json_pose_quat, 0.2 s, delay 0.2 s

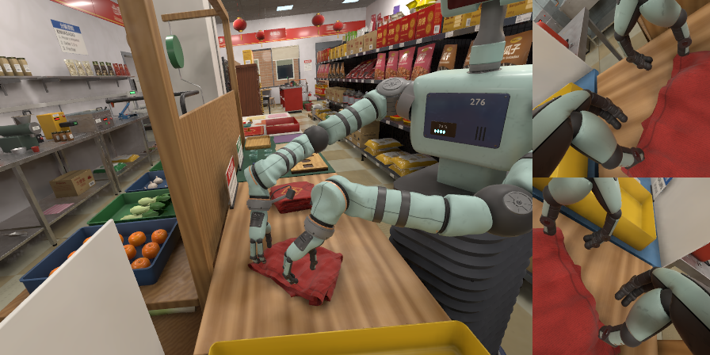R 632 -136 900, -15 -6 -99, 75 64 -15, 40, tips 12 13 104, 18 65 105, 3 65 105. L 590 -24 899, -15 -5 -99, -99 8 15, 40, tips 13 -13 104, 18 -65 105, 3 -65 106. Base. Camera 840 373 1333, -39 -84 -37, -89 45 -10
{"right": {"position": [0.632, -0.136, 0.900], "rotation": [0.058, -0.420, -0.904, 0.058], "gripper": 0.040, "thumb": [0.012, 0.013, 0.104], "index": [0.018, 0.065, 0.105], "middle": [0.003, 0.065, 0.105]}, "left": {"position": [0.590, -0.024, 0.899], "rotation": [0.074, 0.679, -0.730, -0.034], "gripper": 0.040, "thumb": [0.013, -0.013, 0.104], "index": [0.018, -0.065, 0.105], "middle": [0.003, -0.065, 0.106]}, "base": [0.000, 0.000, 0.000]}

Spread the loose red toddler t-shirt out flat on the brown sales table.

{"right": {"position": [0.637, -0.134, 0.895], "rotation": [0.058, -0.419, -0.904, 0.064], "thumb": [0.013, 0.013, 0.104]}, "left": {"position": [0.596, -0.023, 0.894], "rotation": [0.080, 0.678, -0.730, -0.036], "index": [0.018, -0.066, 0.105]}}
